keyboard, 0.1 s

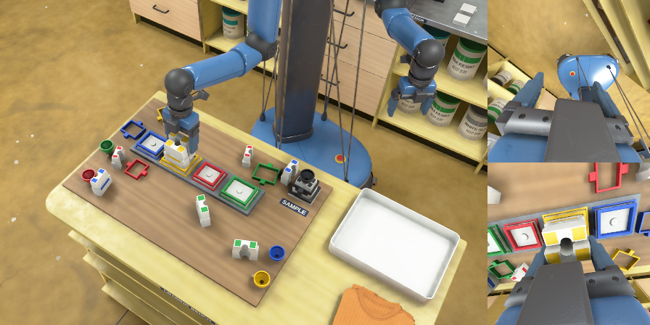R -184 1094 899, -6 99 -8, -84 0 54, 73. L 498 1081 1014, 0 100 0, -100 0 -8, 94. Base. Camera 1188, 0 80 60, 100 0 0

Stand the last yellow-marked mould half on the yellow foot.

R> f1 x6
